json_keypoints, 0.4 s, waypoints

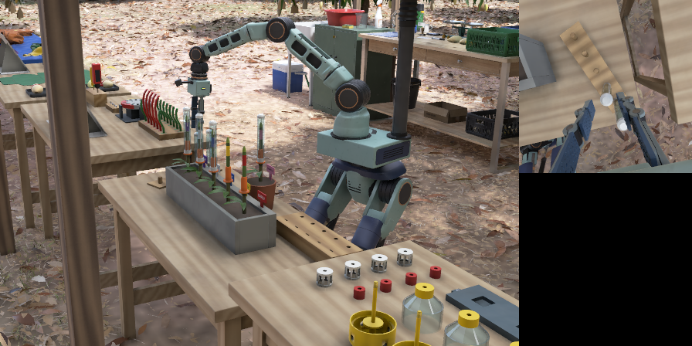R 308 -570 912, 7 -1 -100, -25 -97 0, 44. Camera 1863 1502 1550, -64 -70 -31, -74 67 1
{"arm": {"points": [299.0, -567.8, 1031.7, 315.9, -538.6, 912.2, 299.8, -600.6, 912.0]}}

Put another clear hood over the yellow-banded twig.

{"arm": {"points": [298.7, -568.3, 988.9, 315.6, -539.2, 869.3, 299.5, -601.3, 869.2]}}
